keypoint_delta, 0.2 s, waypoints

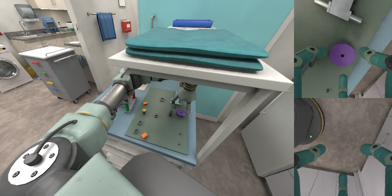R 481 425 -160, 0 100 0, 81 0 -59, 70, tips 0 -43 147, 38 22 147, -37 21 147. L 206 429 406, 0 100 0, 83 0 56, 64, tips 0 40 147, 35 -20 146, -35 -20 146. Base. Head 34 40. Camera 481, 0 65 76, 100 0 0

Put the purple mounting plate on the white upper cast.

R500500500504500497496500503t500500500i499500499m500500500 L500509499504500503496500498t500499500i500499500m500500500
